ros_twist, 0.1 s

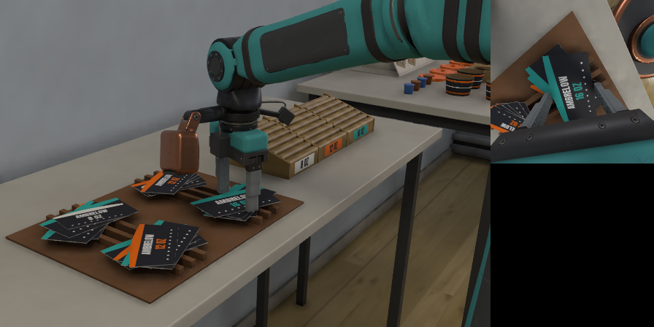R 503 -203 28, 0 0 -100, -90 44 0, 80. Camera 16 602 430, 48 -81 -34, -86 -51 2

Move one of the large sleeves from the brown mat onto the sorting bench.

twist: {linear: {x: -0.001, y: 0.000, z: 0.000}, angular: {x: -0.02, y: -0.07, z: 0.00}}
gripper: {position: 0.072}
